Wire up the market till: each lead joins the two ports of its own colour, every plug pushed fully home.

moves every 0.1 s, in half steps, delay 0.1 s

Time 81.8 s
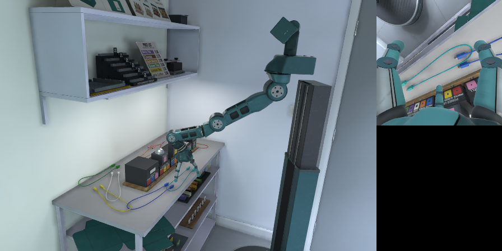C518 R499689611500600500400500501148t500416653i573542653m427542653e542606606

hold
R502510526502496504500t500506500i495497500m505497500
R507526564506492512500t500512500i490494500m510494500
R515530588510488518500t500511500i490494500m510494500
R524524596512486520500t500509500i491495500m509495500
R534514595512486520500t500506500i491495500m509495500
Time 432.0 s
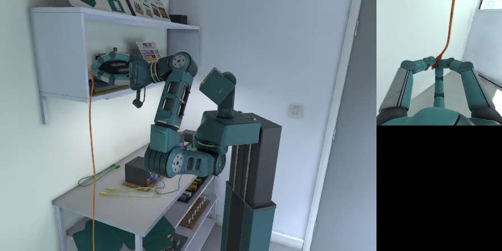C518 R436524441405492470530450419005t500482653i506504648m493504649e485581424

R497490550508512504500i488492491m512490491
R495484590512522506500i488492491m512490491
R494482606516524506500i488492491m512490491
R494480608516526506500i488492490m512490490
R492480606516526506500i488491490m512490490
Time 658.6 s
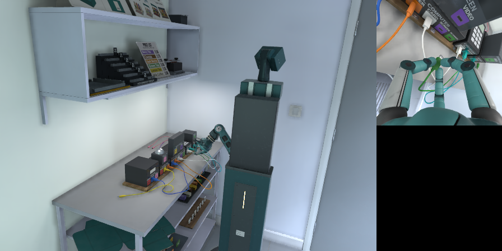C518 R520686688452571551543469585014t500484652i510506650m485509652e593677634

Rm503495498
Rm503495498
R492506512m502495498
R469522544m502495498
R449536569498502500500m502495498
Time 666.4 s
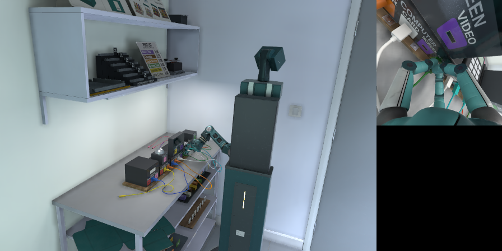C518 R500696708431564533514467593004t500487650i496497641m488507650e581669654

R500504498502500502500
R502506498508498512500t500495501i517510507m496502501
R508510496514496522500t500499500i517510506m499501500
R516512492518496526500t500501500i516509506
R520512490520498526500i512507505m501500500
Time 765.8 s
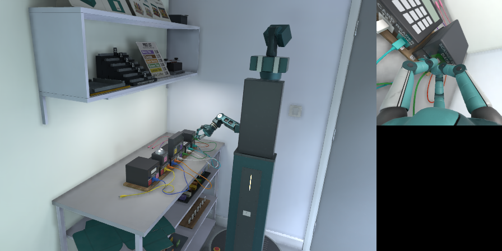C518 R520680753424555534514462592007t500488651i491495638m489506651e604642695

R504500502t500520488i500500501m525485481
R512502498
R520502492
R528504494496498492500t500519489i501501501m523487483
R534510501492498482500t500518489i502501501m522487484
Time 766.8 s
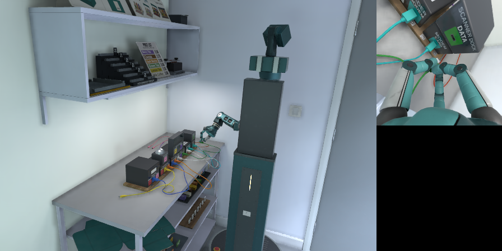C518 R531689757437574526503469595006t500487651i492496639m490506651e603639701

R502544512490498474500
R502540506494498482500
R500532502
R500526498
R500518500
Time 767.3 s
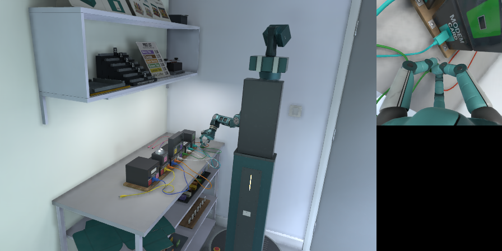C518 R532700759449584520496474597006t500487651i492495638m490506651e596632710

R502510500
hold
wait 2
Rt500517490i502501502m520488485
Rt500510494i509505507m512493492
Rt500498499i520512512m499501499
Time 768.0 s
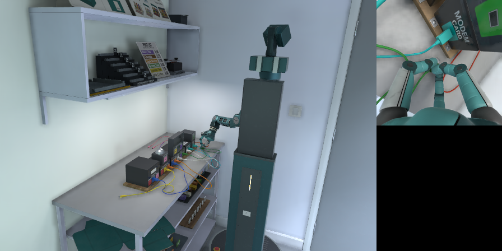C518 R532702759449584520496474597006t500487651i492496639m490506651e596632711

Rt500492501i526515514m491505502
Rt500490502i524514512m491505502
Rt500493502
Ri505503501
hold
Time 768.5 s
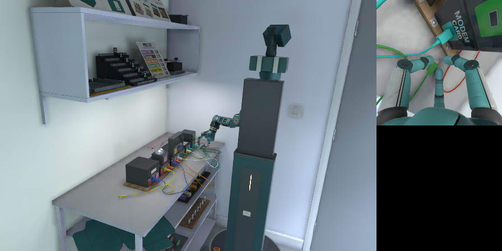C518 R532702759449584520496474597026t500478653i518511652m481511653e596632711

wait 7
R504496498
R510490498
R518478502
R518474506
R512484504
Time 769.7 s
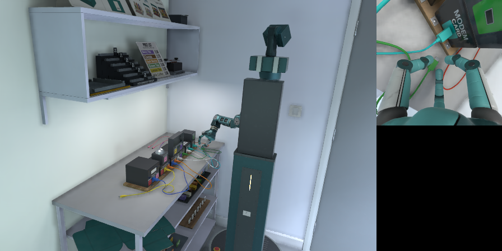C518 R534699759449584520496474597028t500477653i519511652m481511653e598633709

hold
hold
R500508500504496510500
R500514500508492520500
R502516500510490522500
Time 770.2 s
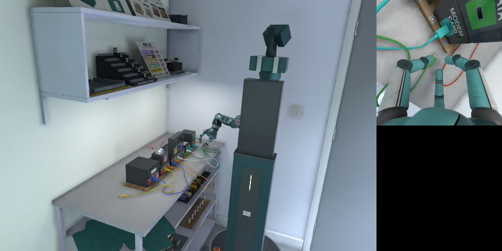C518 R536698759446582521496473596028t500477653i519511652m481511653e599634709

R502516500512490524500
R504518500512490524500
R502516500510490522500
R500518500506494512500
R500518500
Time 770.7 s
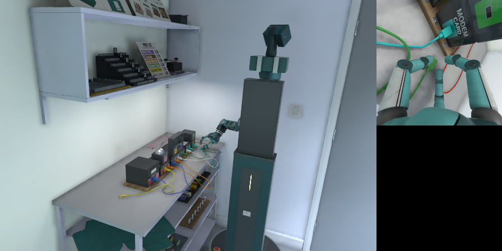C518 R536702759427565522494462592028t500477653i519511652m481511653e604636708

R500514498
R500508500500500500500
R500506500
Rt500499500
hold
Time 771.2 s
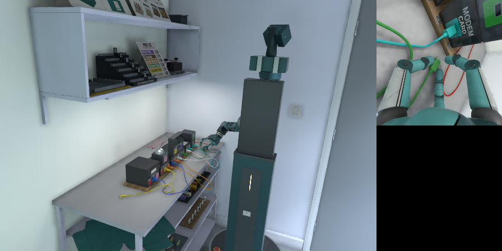C518 R535705759426564522494462592027t500479652i519511652m481511653e604635709

hold
hold
Rt500501501i498499500m503499500
Rt500503501i496498500m504497500
R502504500t500504501
Rt500504500i496497500m504498500
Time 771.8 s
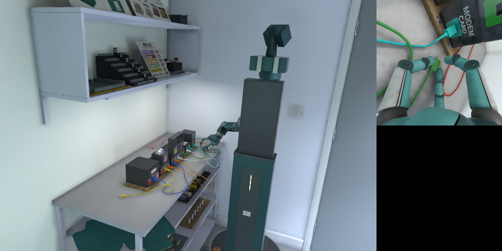C518 R535705759426564522494462592021t500482652i517510653m484509653e604636709

Rt500501500i498499499m503499499
Rt500503498i495497497m507496496
Rt500506496i492495495m511494494
R500502500500498500500t500507496i492495495m511494494
Rt500506497i496498498m508495496
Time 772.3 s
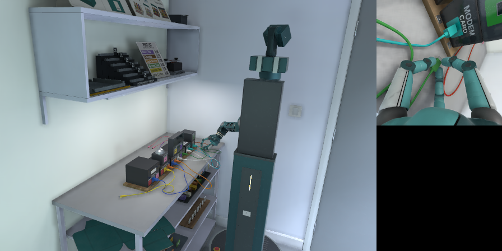C518 R536705759426564521494462592012t500484651i509505649m486508652e604635709

Rt500502499i503502502m505497498
R502502500i505503503m503498498
hold
Ri501501501m504497498
Rt500503499i499499500m506497498
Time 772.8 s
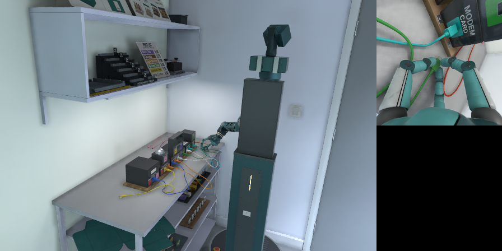C518 R536705759426564521493462592014t500484651i511506650m485509652e604635709

Rt500504499i498499499m507496497
Rt500505498i497498498m508495496
Rt500506498i496498498m509495496
R500498500t500507497i496498498m510494495
R502490500
R500478500t500505498i501500500m508495496
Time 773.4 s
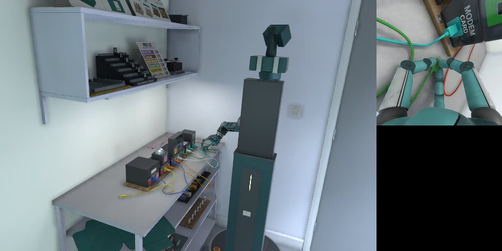C518 R536704759426564521493462592010t500484652i506504648m486508652e604636708

R500468500t500503499i504503502m504497498
R500458498t500502499i506503502m503498498
R500452500i504502502
R500468500
R500490500
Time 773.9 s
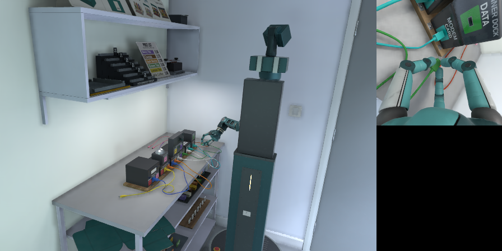C518 R536695759426564521493462592014t500483652i511506650m485508652e605638705

hold
hold
R496478496498514498500
R492458490496526496500
R488458478496530496500
R484464470498530498500m503498499
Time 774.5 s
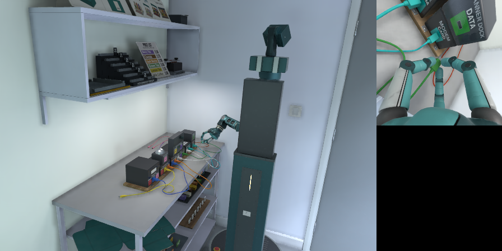C518 R535689758431566529504464593014t500483652i511507650m485508652e607641698

R481468466498530498500m503497499
R475470468496530498500
R458470475496530498500
R446470483498528500500
R462482491498518500500
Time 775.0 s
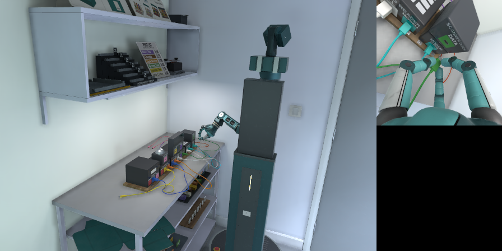C518 R529681751442569544527465590015t500483652i511507650m485509652e607644690

R486494498
hold
hold
hold
hold
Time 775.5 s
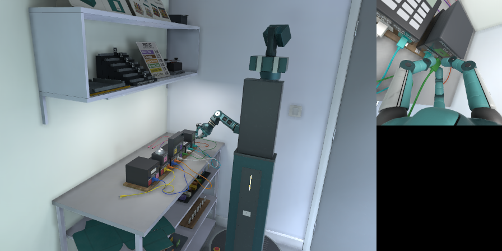C518 R524678750446569548534466588015t500483652i511507650m485509652e604643689

R492502504500504496500
R482500506498506494500
R484498506498504496500
R490500504
R496500502
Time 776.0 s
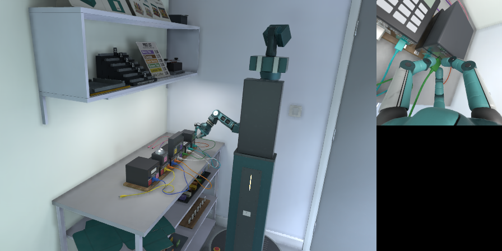C518 R521678751449571549536466587015t500483652i511507650m485509652e602642691

R498500500
R498500498
R496500498
R498500500502490502500
R500500504504482504500
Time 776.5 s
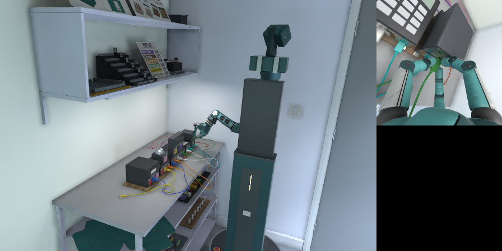C518 R520679751449571549536466587015t500483652i511507650m485509652e601642691

R502502508504478506500
R502504508502476506500
R500502508502476506500t500504498i498499499m505496497
R500502508504480504500t500505498i497498499m506495497
R498502506502488502500t500506497i496498498m507495496
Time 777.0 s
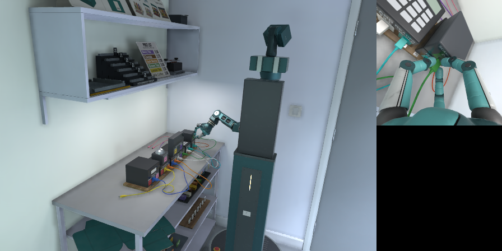C518 R520679752437567539519465592014t500484652i511506650m485508652e602641695

Rm508494496
Rt500507497i497498498m509494496
Rm508494496
Rm508494496
Rt500510495i495497497m512492493
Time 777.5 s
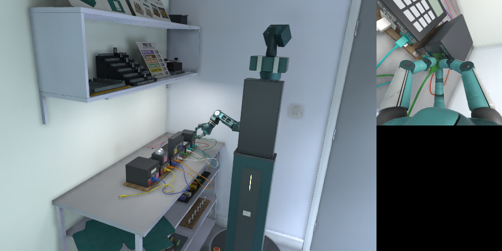C518 R521679752434566536515464592010t500484651i507504648m486508652e601641696

R496504502t500514493i491495494m517489490
R496504502498500502500m517489490
R494500502492500504500t500514493i495497497m517489490
R494496504490500504500i499499500m518489490
R494494504m518488490
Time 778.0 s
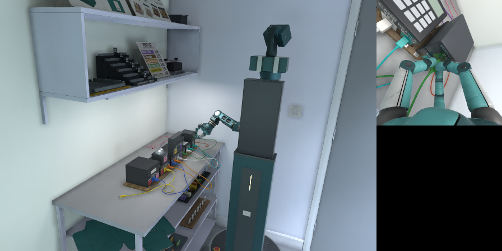C518 R520679752433566534515467593004t500485651i499500643m486508651e601640697

R496498506502500500500m518488489
R494502506510500498500i499499499m517488489
R494504504514502494500m517489490
R492506502514502494500m517488490
R490506500512500496500m517488490
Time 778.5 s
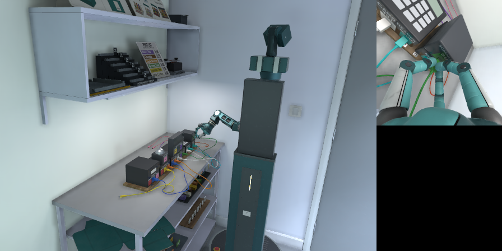C518 R520679752434566536514464592004t500485651i499500643m486508652e601640696

R490500500m517488490
R490496502498500502500m517488489
R492496506488502504500m517488489
R494496510488502506500m517488490
R494500508496500504500m517488490
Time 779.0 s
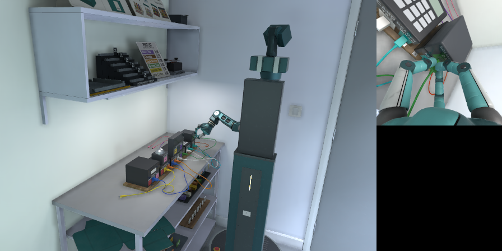C518 R520679752435566537514463592004t500485651i499500643m486508651e601640696

R494504506502500500500t500514494i498499499m517488490
Rm517488490
R492502504m517488490
Rm517488489
Rm517488489
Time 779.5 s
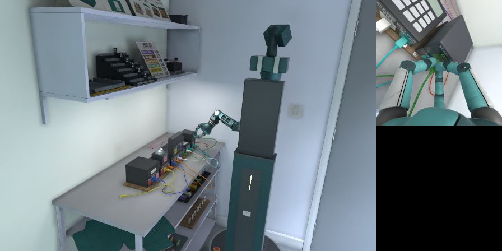C518 R520679752434566536514464592004t500485651i499499643m486508652e601640697

Rm517488489
R490502506t500520489i492495493m524484483
R488504508t500521487i490494491m526483481
R488504510m526482481
R488502510t500521488i491495493m526482481
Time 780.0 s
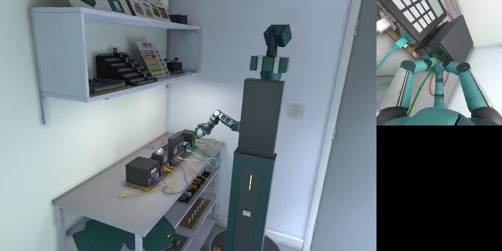C518 R520679752434567536514464592005t500485651i498499642m486508651e601640697

Ri493495494m526482480
Ri493496495m526482480
Rm526482480
Ri494496496m526482480
R486502510m526482480
R482502512m526481480
Rm526481480
Rm526481480
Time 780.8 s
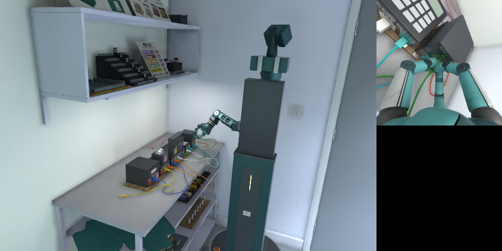C518 R520680753435567536514465592006t500485651i497498641m486508651e600640697

R484502512m526481480
Rm526481480
Ri495497497m526481480
Rm526480480
R482500514m526480480
R480500516m525480480
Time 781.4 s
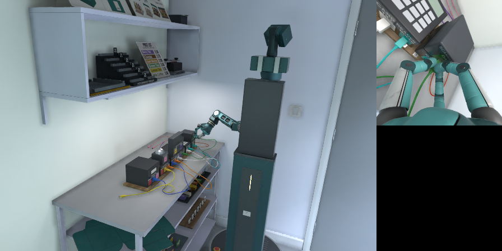C518 R520680753435567535514465592006t500485651i497498641m486508651e600640697

Ri493496496
hold
hold
R480500516500496498500t500522487i493496495m529483478
R482500516500490496500
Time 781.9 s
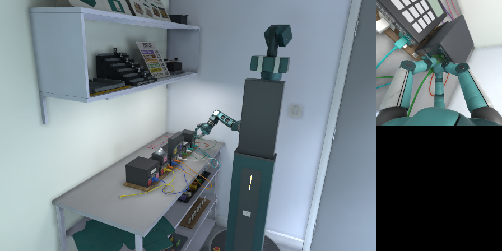C518 R519680753435567535513465593007t500485651i496498640m487508651e600639698

R482502516500492498500t500523486i493496495m530483477
hold
R482500514498502504500
R482498512494502506500
R482496514
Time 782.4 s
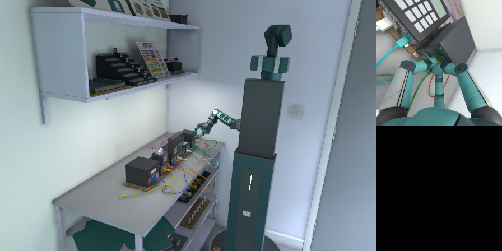C518 R519680753434569530509468594009t500485651i493496638m487508651e598638701

R482496516i497499498
R482498516506500500500i499500500
R486504512510500498500
R486506510
R486506510
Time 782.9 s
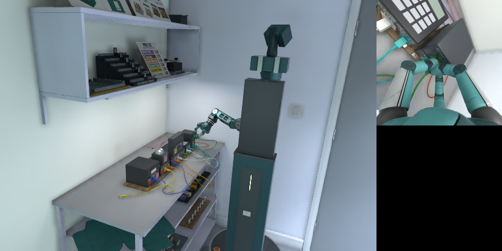C518 R518679754434569531507466594008t500488649i490494636m488507651e597637702

hold
hold
R482508510
R480508510
R480508510
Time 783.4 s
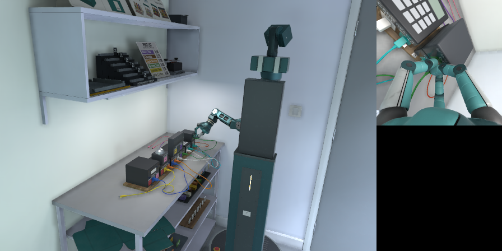C518 R518679754434569531508465594008t500488649i490494636m488507651e597637701

hold
hold
R480506512
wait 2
R478504512
R478502512
R478502510502502502500
hold
